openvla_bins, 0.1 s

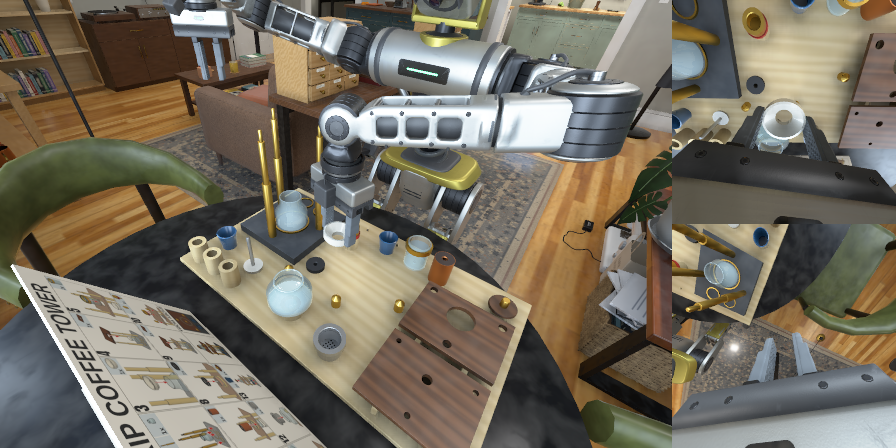R -274 -337 692, -4 77 64, -100 -2 -4, 24. L 5 12 575, -4 77 64, 63 51 -58, 54. Base. Camera 1296, 4 -77 -64

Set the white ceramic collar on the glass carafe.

128 128 128 128 128 128 56 118 110 133 128 128 127 107 128 128 128
